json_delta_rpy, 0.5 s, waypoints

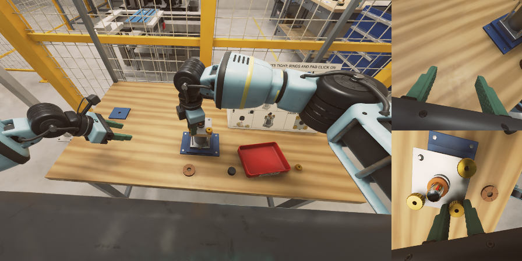R 468 37 144, 0 0 -100, -91 -41 0, 23. L 455 295 125, 45 -45 -77, -71 -71 0, 64. Base. Camera 134 4 557, 62 3 -78, 6 -100 0

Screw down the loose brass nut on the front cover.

{"right": {"position": {"x": 0.7, "y": -0.3, "z": 0.1}, "rotation": {"roll": 0.0, "pitch": 0.0, "yaw": -16.0}, "grip": 0.12}, "left": {"position": {"x": 0.4, "y": -0.1, "z": 0.0}, "rotation": {"roll": -0.1, "pitch": -0.6, "yaw": 0.1}}, "base": {"forward": 0.0, "left": -0.2, "turn_left": 0.0}}
